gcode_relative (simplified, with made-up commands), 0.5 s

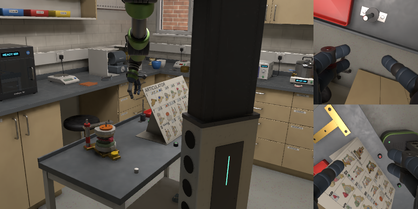R 426 -392 332, 0 0 -100, -100 -3 0, 61, tips 0 -40 146, 12 39 147, -12 38 147. L 656 7 162, 11 -12 -99, -64 75 -16, 44, tips 0 31 146, 12 -30 147, -12 -30 147. Base. Camera -837 618 590, 85 -43 -29, -45 -89 2

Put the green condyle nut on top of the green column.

T1 G91 G1 X0.1 Y-0.1 Z-0.1 A0.0 B0.0 C0.0 S61.9
T2 G91 G1 X-24.9 Y-6.2 Z-22.7 A0.3 B0.0 C38.1 S44.5
